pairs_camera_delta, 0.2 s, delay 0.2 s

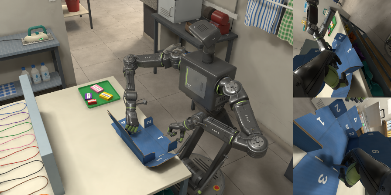R -102 212 1636, -35 84 41, 45 54 -72, 0, tips 15 35 107, 20 48 106, 7 46 60, -10 43 56, -22 42 51. L 150 233 1515, -28 89 37, 65 46 -61, 17, tips 17 -25 106, 17 -69 108, 6 -44 74, -10 -40 66, -21 -39 60. Base. Camera 1180, 0 -80 -60

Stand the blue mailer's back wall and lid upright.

R: position x=+1 y=+6 z=+9 rotation rx=+0.3 ry=+2.2 rz=+0.9 thumb thumb_x=+4 thumb_y=+19 thumb_z=-12 index index_x=+2 index_y=-11 index_z=-9 middle middle_x=+0 middle_y=+0 middle_z=+3 ring ring_x=+0 ring_y=+0 ring_z=+0 little little_x=+1 little_y=+0 little_z=+0 | L: position x=-5 y=+17 z=+4 rotation rx=-2.5 ry=+0.3 rz=+3.3 grip=-1 thumb thumb_x=+0 thumb_y=-2 thumb_z=+0 index index_x=+0 index_y=+2 index_z=+0 middle middle_x=+0 middle_y=+0 middle_z=-1 ring ring_x=+0 ring_y=+0 ring_z=+0 little little_x=+1 little_y=+0 little_z=-1 | base forward=+0 left=+0 turn_left=+0.0
